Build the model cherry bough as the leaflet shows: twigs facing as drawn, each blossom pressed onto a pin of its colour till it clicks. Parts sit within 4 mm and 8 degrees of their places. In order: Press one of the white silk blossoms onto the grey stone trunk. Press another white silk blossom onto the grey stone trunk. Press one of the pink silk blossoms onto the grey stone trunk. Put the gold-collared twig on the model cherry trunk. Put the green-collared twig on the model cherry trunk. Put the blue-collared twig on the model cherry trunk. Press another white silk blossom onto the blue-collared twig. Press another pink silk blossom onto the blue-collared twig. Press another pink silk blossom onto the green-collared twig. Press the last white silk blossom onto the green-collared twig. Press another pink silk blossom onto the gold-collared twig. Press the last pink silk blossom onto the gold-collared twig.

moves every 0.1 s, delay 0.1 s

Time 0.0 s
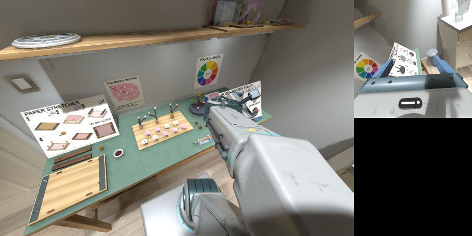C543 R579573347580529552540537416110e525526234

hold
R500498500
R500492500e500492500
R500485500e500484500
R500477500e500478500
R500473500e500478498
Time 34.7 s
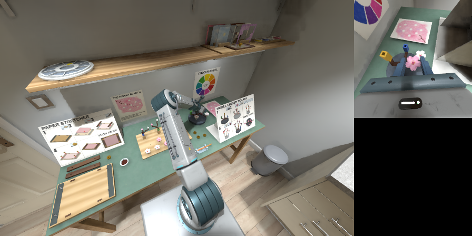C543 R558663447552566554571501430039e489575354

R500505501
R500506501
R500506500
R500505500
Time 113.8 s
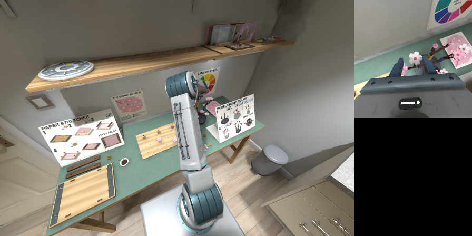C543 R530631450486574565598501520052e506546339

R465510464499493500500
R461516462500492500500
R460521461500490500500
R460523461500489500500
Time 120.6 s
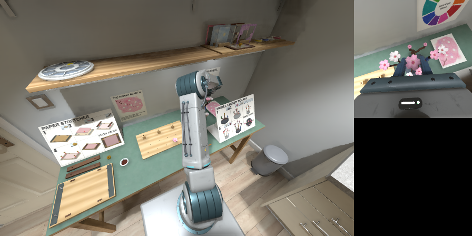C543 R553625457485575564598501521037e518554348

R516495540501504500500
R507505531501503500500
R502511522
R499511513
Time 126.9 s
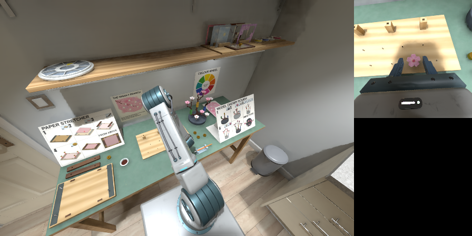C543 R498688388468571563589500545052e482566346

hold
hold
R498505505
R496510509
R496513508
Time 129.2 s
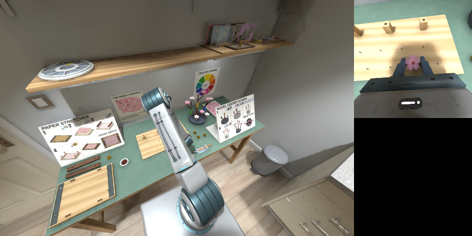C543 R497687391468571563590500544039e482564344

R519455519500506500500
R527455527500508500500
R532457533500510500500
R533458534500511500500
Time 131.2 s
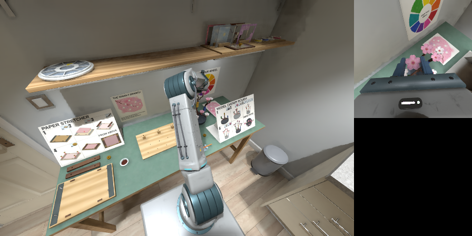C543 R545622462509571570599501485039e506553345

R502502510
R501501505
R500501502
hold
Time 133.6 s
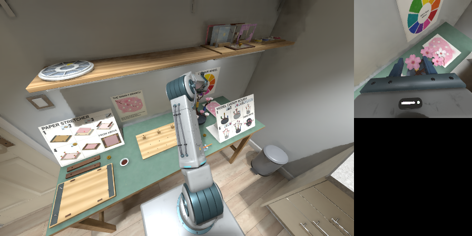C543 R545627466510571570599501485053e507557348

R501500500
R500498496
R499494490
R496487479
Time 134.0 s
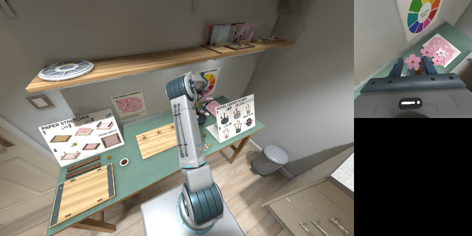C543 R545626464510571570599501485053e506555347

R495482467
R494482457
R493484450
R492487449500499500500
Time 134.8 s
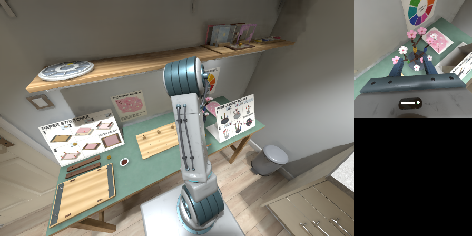C543 R541615432510570571599501486053e508531319

R499498490
R499499494
hold
R500500499
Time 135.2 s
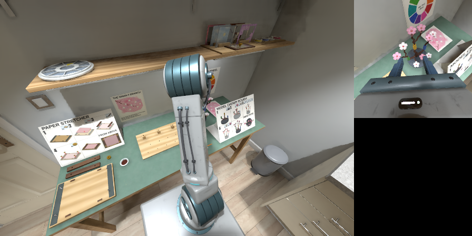C543 R540615429510570570599501486053e509529316

hold
hold
hold
hold
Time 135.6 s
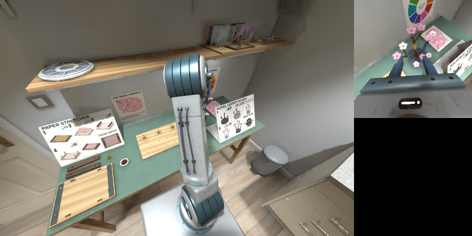C543 R540615429510570570599501486053e509529316

hold
hold
hold
hold
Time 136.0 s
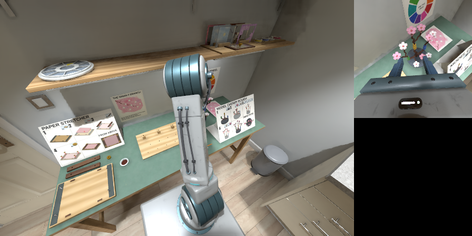C543 R540615429510570570599501486053e509529316

done
